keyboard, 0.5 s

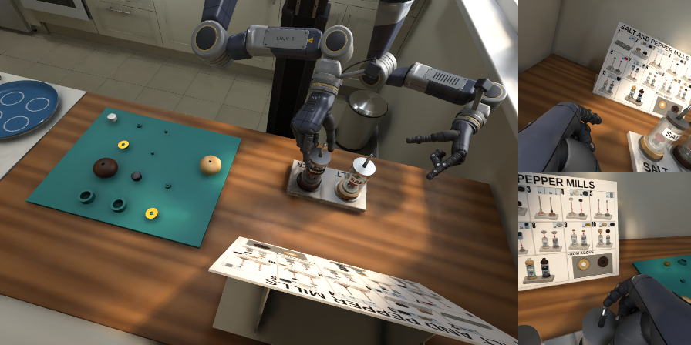R 177 478 394, 31 88 -36, -76 0 -65, 41, tips 15 8 124, 15 85 126, 7 43 74, -10 41 65, -21 39 59. L 458 512 429, -86 50 -10, -11 0 99, 72, tips 15 12 123, 15 -106 124, 6 -44 74, -10 -40 66, -22 -39 59. Base. Camera 1463, 6 82 57, 100 -7 0

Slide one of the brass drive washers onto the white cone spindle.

R> a30 r52 s8 x8 thumb 0 8 0 index 0 -6 0 L> x1
